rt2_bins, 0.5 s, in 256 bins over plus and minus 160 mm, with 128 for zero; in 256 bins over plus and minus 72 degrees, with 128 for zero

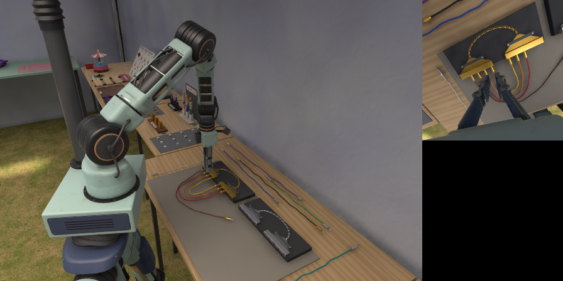R 321 385 89, 0 0 -100, 22 -97 0, 16. Base. Camera 254 -688 791, 7 88 -47, 100 -8 -1

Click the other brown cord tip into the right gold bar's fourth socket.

0 158 25 132 128 128 92 225 128 128 128
